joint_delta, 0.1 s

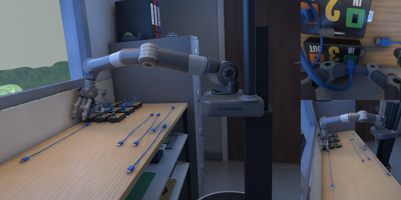R joints -33 69 -64 58 -87 -85 90, 829 107 47, 21 10 -97, -8 99 8, 6, tips 0 -17 157, 30 95 176, 0 13 160, -30 94 176. Torso joints 711. Base. Camera -11 1330 378, 33 -92 -19, -94 -32 -9

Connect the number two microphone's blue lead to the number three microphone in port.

R501504502499501503499494t500523484i500500500m500463471r500500500 B500500500
